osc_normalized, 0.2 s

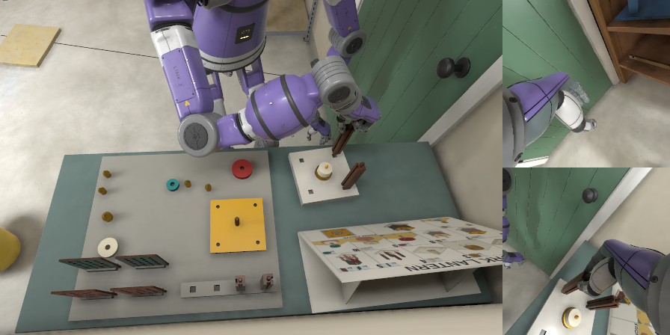R 410 122 979, 1 0 -100, 25 97 0, 7, tips 16 31 124, 16 60 125, 6 45 62, -10 44 56. L 168 302 471, -5 -6 -100, -64 -77 8, 40, tips 15 -19 124, 21 -74 125, 4 -74 125, -12 -75 122. Base. Camera 682 -299 1572, -41 22 -89, 43 90 2

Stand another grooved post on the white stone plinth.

[0.008, 0.005, -0.014, 0.000, 0.000, 0.000, 1.00, 0.000, 0.000, 0.000, 0.000, 0.000, 0.000, 0.000, 0.000, 0.000, 0.000, 0.000, 0.000, 0.000, 0.000, 0.000, 0.000, 0.000, 0.000, 0.16, 0.000, 0.000, 0.000, 0.000, 0.000, 0.000, 0.000, 0.000, 0.000, 0.000, 0.000, 0.000, 0.000, 0.000, 0.000]
